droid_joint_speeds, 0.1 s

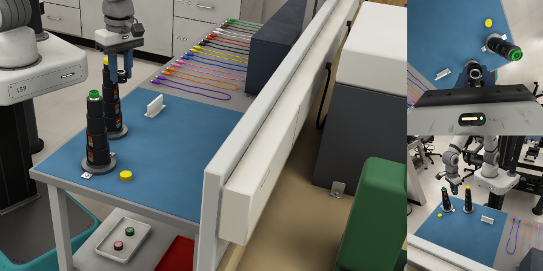R joints -8 17 113 0 49 12, 516 61 226, 0 0 -100, -7 -100 0, 30. Torso joints 544. Base. Camera 1400 -607 732, -56 64 -52, 72 69 6

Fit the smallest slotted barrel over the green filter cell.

[0.42, -0.02, -0.17, 0.00, 0.19, -0.42, 0.83, 0.000, 0.000, 0.000, 0.00]
